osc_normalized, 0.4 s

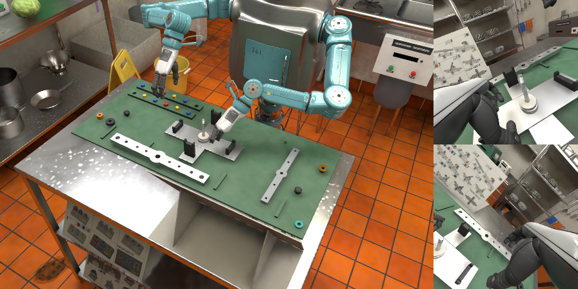R 562 -187 216, -1 -1 -100, 100 0 -1, 75, tips 15 3 124, 21 91 126, 4 94 125. L 539 -5 53, 1 -35 -94, -100 0 -1, 29, tips 16 -16 107, 16 -77 108, 6 -44 67. Base. Camera 1410 473 978, -63 -34 -70, -49 87 1

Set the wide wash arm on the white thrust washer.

[0.507, 0.151, -0.475, -0.024, -0.001, -0.001, -0.48, 0.000, -0.045, 0.002, 0.000, 0.013, 0.002, -0.006, -0.003, 0.000, -0.129, 0.702, 0.026, 0.115, 0.000, 0.006, 0.39, 0.003, -0.007, -0.001, 0.000, 0.000, 0.000, 0.000, 0.002, 0.030, 0.000, 0.000, 0.000]
